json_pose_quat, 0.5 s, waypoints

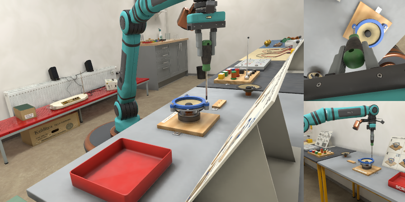R 850 -75 266, 0 0 -100, -43 -90 0, 32. Camera 1368 -647 346, -80 53 -30, 57 82 -8
{"arm": {"position": [0.850, -0.075, 0.266], "rotation": [0.001, 0.975, -0.222, 0.001], "gripper": 0.032}}

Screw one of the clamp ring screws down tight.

{"arm": {"position": [0.850, -0.073, 0.256], "rotation": [-0.001, 0.820, -0.572, 0.000], "gripper": 0.022}}
